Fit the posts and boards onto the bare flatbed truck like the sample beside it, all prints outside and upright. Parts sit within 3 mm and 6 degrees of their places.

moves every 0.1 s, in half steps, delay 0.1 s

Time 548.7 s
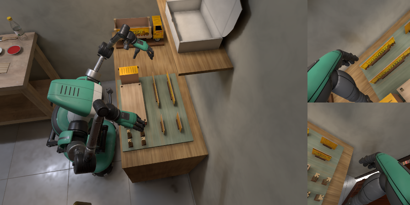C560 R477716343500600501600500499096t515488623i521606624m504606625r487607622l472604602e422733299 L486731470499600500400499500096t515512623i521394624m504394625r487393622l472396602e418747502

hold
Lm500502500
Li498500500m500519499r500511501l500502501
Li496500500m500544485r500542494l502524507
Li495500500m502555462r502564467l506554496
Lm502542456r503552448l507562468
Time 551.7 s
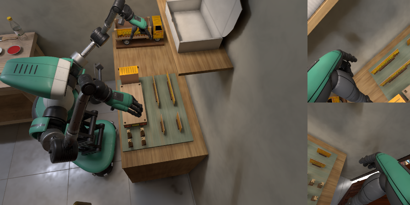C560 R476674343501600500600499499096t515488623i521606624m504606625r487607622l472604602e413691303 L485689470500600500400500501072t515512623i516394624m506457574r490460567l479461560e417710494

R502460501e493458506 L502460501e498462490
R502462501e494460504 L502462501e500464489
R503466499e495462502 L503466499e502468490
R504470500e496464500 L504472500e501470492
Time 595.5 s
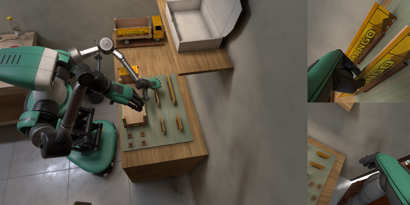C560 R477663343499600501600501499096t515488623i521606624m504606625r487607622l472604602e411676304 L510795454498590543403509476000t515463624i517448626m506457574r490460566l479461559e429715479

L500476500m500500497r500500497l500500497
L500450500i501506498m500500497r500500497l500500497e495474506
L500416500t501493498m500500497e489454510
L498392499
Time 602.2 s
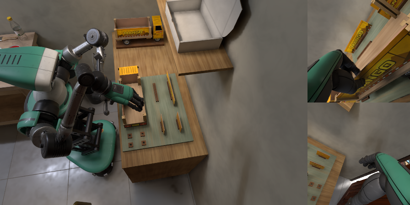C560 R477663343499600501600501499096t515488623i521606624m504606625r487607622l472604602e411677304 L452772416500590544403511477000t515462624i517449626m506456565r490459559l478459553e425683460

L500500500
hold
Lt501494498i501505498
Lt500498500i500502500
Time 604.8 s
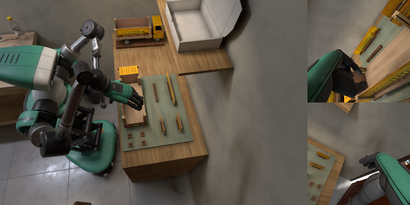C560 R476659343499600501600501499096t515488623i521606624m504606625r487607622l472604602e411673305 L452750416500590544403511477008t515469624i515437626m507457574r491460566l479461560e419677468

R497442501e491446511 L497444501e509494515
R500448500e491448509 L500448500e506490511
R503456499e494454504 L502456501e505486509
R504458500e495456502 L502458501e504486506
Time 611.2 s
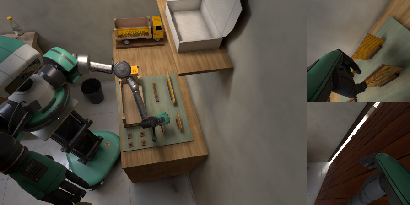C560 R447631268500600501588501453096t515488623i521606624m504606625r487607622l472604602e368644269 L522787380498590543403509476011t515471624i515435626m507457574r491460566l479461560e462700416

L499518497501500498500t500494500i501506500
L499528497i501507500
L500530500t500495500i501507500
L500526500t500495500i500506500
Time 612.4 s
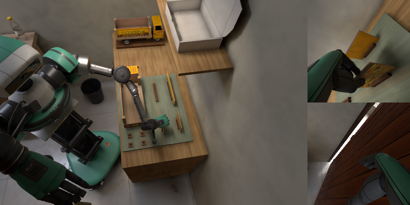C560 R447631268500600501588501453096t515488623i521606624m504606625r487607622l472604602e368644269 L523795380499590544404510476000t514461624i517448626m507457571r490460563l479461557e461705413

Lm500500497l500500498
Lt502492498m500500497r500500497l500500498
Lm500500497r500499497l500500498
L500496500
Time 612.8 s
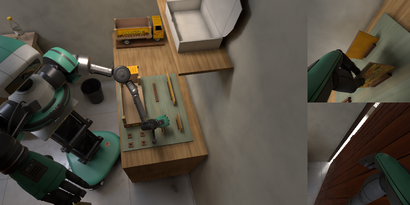C560 R447631268500600501588501453096t515488623i521606624m504606625r487607622l472604602e368644269 L523795380499590544404510476000t515461625i516448626m507457568r490460560l479460555e461705413

L500480500
L500456500500496500500m500499499r500499499l500499499e506468511
L502422501500482500500
L504396502500466500500
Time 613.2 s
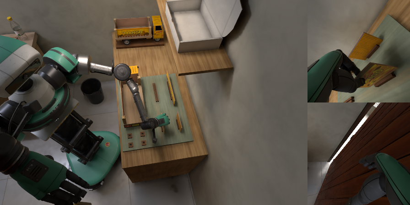C560 R447631268500600501588501453096t515488623i521606624m504606625r487607622l472604602e368644269 L523789380498590543404511474000t515461625i516448626m507456566r490459558l478460553e461702414

L504380502500450500500
L504374502500440500500
L497372501500434500500e501460459
L486376502502430501500e497458453
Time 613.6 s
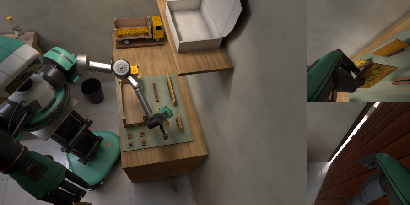C560 R447631268500600501588501453096t515488623i521606624m504606625r487607622l472604602e368644269 L522764380483591539420511441000t515461625i516448626m507456566r490458558l478459553e462694412

L462394503502432501500
L438416501502436501500e497450481
Re502502501 L418440503501436503500e492418488
L395456505501432503500e486404496
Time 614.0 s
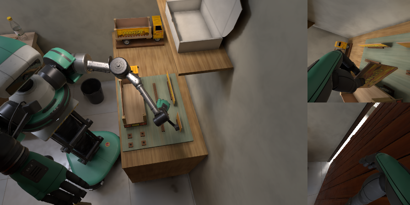C560 R447631268500600501588501453096t515488623i521606624m504606625r487607622l472604602e369644269 L513744380467590527456511411000t515461625i516448626m507456566r490458558l478459553e462685407

L379470507501430503500e485414519
L371486508501434503500e490442542
L381498506501442503500e496470553
L401512506501452503500e499490552
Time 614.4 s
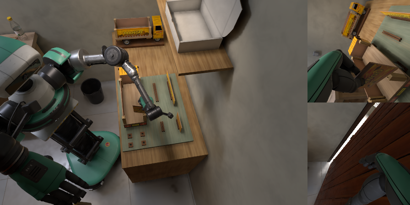C560 R447631268500600501588501453096t515488623i521606624m504606625r487607622l472604602e369644269 L487739380459591510500511401000t515461625i516448626m507456566r490458558l478459553e460667411

L430524504501466503500e500500535
L462534503500480504500
L485530500499488502500
L496522498
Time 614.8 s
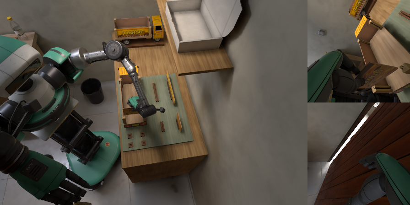C560 R447631268500600501588501453096t515488623i521606624m504606625r487607622l472604602e369644269 L475744381457590501521511403000t515461625i516448626m507456566r490458558l478459553e460667418

L500514500
L499508502
L499504502
hold
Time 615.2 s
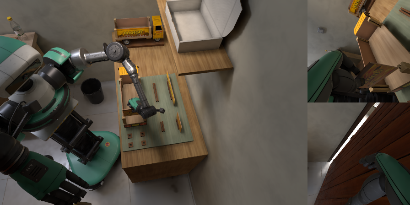C560 R447631268500600501588501453096t515488623i521606624m504606625r487607622l472604602e369644269 L475747381457590500523511403000t515461625i516448626m507456566r490458558l478459553e460668418

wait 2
L500502500
L497506501497500501500t502491497i501507498
L497508503496498500500
L499508502498498499500
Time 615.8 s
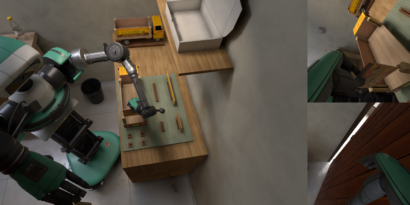C560 R447631268500600501588501453096t515488623i521606624m504606625r487607622l472604602e369644269 L475748381457590500523511403000t515461625i516448626m507456566r490458558l478459553e460669418

L499506502
L500508500
L500510500
L500512500
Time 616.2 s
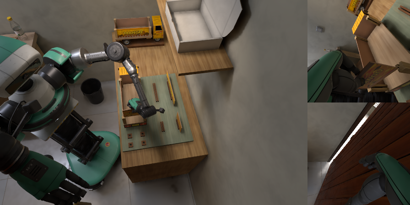C560 R447631268500600501588501453096t515488623i521606624m504606625r487607622l472604602e369644269 L475749381457590499523510403000t515461625i516448626m507456566r490458558l478459553e460670419

L500510500
hold
hold
hold
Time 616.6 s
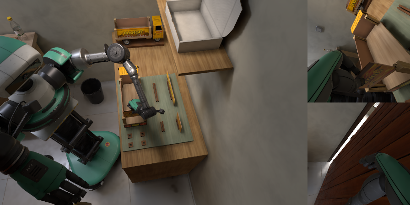C560 R447631268500600501588501453096t515488623i521606624m504606625r487607622l472604602e369644269 L475751381457590499523510403000t515461625i516448626m507456566r490458558l478459553e461671418

L498508499501502498500
L498520499
L500534500501502498500
L500544500
L499548502
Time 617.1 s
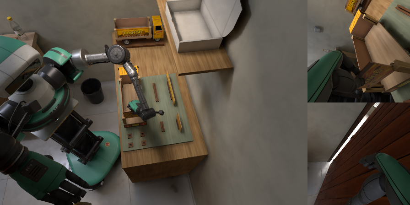C560 R447631268500600501588501453096t515488623i521606624m504606625r487607622l472604602e369644269 L475755381458591500522510403000t515461625i516448626m507456566r490458558l478459553e461673417

L499548502
L500546500e505524480
L500542500e503518479
L500532500e501514487
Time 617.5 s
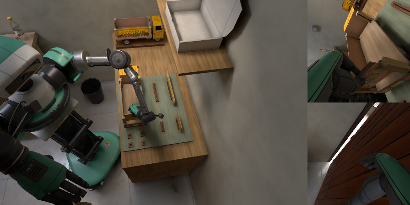C560 R447631268500600501588501453096t515488623i521606624m504606625r487607622l472604602e369644269 L475766381458591500522510403000t515461625i516448626m507456566r490458558l478459553e462678414

L498522499e502514496
L497514501
L499506502
L500502500
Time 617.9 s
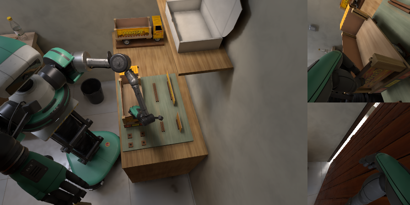C560 R447631268500600501588501453096t515488623i521606624m504606625r487607622l472604602e369644269 L475771381458591500522510403000t515461625i516448626m507456566r490458558l478459553e462681413

hold
hold
L500500500
hold
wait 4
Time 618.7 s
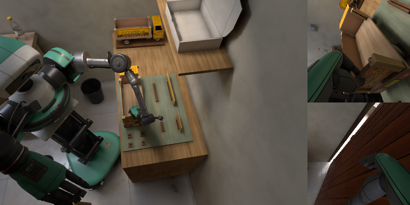C560 R447631268500600501588501453096t515488623i521606624m504606625r487607622l472604602e369644269 L475772381458591500522510403000t515461625i516448626m507456566r490458558l478459553e462681412

Lt501495499i500504499
Lt501500500i500499500
L500498500t500501500
L500496500t500501499i500498500
L499494502t500501499i499496500
L500490500t500502499i499493501
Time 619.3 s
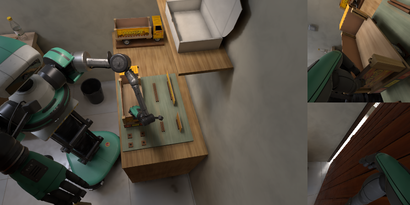C560 R447631268500600501588501453096t515488623i521606624m504606625r487607622l472604602e369644269 L475771381458591500522510403000t515464625i517449626m507456566r490458558l478459553e462681413

L500474500500502500500t500507500i498486500m500501503r500500502l500500502
L505456498501506498500t501510500i499487498m500501506r500501504
L533444499501520494500t501507500i499488499m500500506l501502503
L567444502500536489500t500502500i499495500m499500505r500500504l501502503
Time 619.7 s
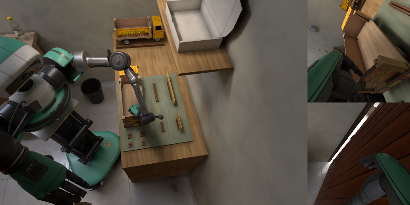C560 R447631268500600501588501453096t515488623i521606624m504606625r487607622l472604602e369644269 L475766381458591501521510403007t515470624i515440626m507457568r490459560l478459554e462678414

L598468502499550487500t500499500
L617498502500560485500i500501500r500500502l500500502e501514474
L625516504497568481500m500500501r500500502l500500502e504530495
L625520505494572480500e508536517
